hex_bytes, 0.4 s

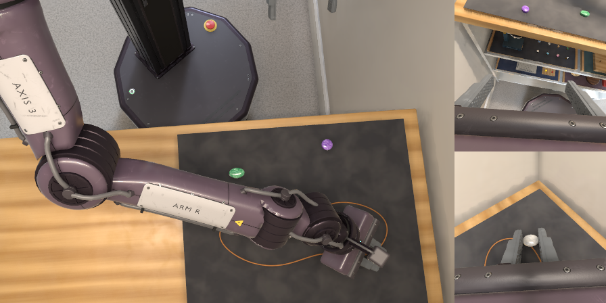R 291 773 -98, 68 63 -37, -47 -1 -88, 23. L 157 732 376, 6 73 -68, -98 -8 -17, 110. Base. Camera 840, 2 99 13, 100 -2 0

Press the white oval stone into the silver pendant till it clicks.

6B487065DAD27FE5C8FFA802803802800800800000800800800
